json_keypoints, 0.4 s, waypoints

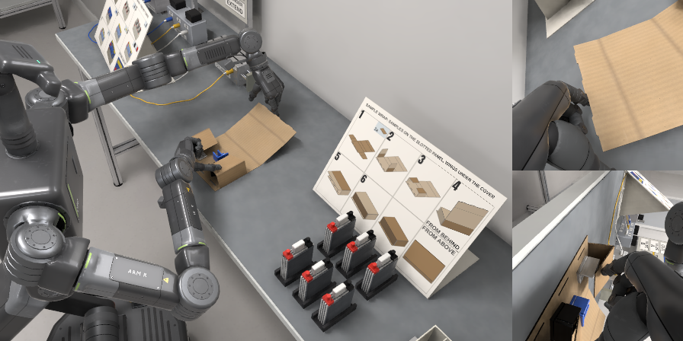R 408 167 46, 76 36 -55, -42 91 1, 67, tips 8 -7 123, 16 106 124, 6 44 74, -10 40 66, -22 39 59. L 627 350 45, -7 12 -99, -53 84 14, 71, tips 15 12 123, 14 -105 124, 6 -43 74, -10 -40 66, -21 -40 59. Base. Camera 324 -851 1055, 15 67 -72, 97 -23 0
{"right": {"points": [317.8, 124.5, 111.6, 426.9, 127.9, 45.3, 390.0, 206.9, 45.9], "thumb": [8.0, -7.4, 122.5], "index": [15.5, 105.9, 123.6], "middle": [6.4, 43.6, 74.0], "ring": [-9.9, 40.2, 65.9], "little": [-21.6, 38.9, 59.5]}, "left": {"points": [635.0, 335.3, 164.0, 602.9, 388.0, 51.4, 651.0, 311.3, 38.8], "thumb": [15.3, 12.1, 123.1], "index": [14.3, -105.2, 123.7], "middle": [6.4, -43.4, 74.2], "ring": [-9.7, -40.4, 66.1], "little": [-20.9, -39.6, 59.1]}, "base": [0.0, 0.0, 0.000]}

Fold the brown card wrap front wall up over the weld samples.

{"right": {"points": [320.5, 123.7, 107.0, 428.8, 127.2, 39.2, 391.4, 207.0, 40.8], "thumb": [21.0, -7.4, 123.5], "index": [16.3, 107.9, 123.6], "middle": [6.4, 43.7, 74.1], "ring": [-9.9, 40.2, 66.1], "little": [-21.4, 39.0, 59.2]}, "left": {"points": [601.4, 320.8, 220.7, 570.3, 370.3, 106.5, 617.3, 293.6, 96.3], "thumb": [15.3, 11.9, 123.3], "index": [16.3, -106.1, 123.4], "middle": [6.4, -43.4, 73.9], "ring": [-9.7, -40.4, 65.9], "little": [-20.7, -39.6, 59.1]}}
